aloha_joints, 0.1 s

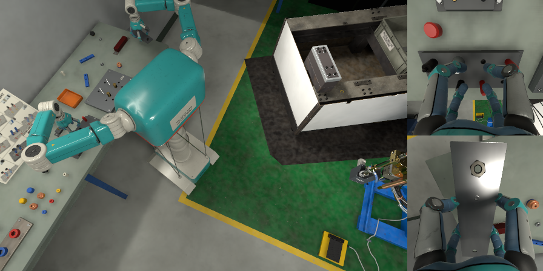R joints 79 64 -69 93 94 -90 2, 497 -300 139, -1 0 -100, 72 70 -1, 53, tips 0 -35 123, 34 0 122, 0 32 123, -31 0 122. L joints 66 91 -72 120 -86 75 12, 374 397 89, 0 -1 -100, 86 -52 1, 42, tips 0 28 123, 27 0 124, 0 -28 123, -27 0 123. Torso joints 448. Base. Camera -574 390 1298, 25 -31 -92, -79 -62 -1
[1.147, 1.594, -1.262, 2.088, -1.506, 1.306, 0.209, 0.33, 0.000, 0.028, 0.123, 0.027, 0.000, 0.124, 0.000, -0.028, 0.123, -0.027, 0.000, 0.123, 1.371, 1.111, -1.202, 1.628, 1.648, -1.577, 0.030, 0.42, 0.000, -0.035, 0.123, 0.034, 0.000, 0.122, 0.000, 0.032, 0.123, -0.031, 0.000, 0.122, 0.448, 0.000, 0.000, 0.000]

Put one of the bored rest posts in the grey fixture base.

[1.097, 1.654, -1.268, 2.047, -1.496, 1.266, 0.099, 0.33, 0.000, 0.028, 0.123, 0.027, 0.000, 0.124, 0.000, -0.028, 0.123, -0.027, 0.000, 0.123, 1.372, 1.111, -1.201, 1.627, 1.648, -1.577, 0.029, 0.30, 0.000, -0.029, 0.121, 0.028, -0.003, 0.121, 0.003, 0.029, 0.122, -0.030, -0.003, 0.122, 0.448, 0.000, 0.000, 0.000]
